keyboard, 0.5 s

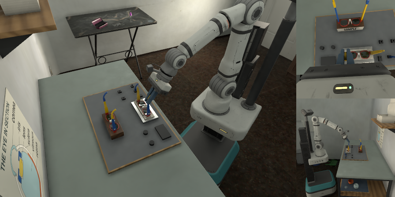R 2 602 660, -51 83 -24, -44 0 90, 7. Base. Camera 741, 0 67 74, 100 0 0

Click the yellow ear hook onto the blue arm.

> a3 f16 s2 x7
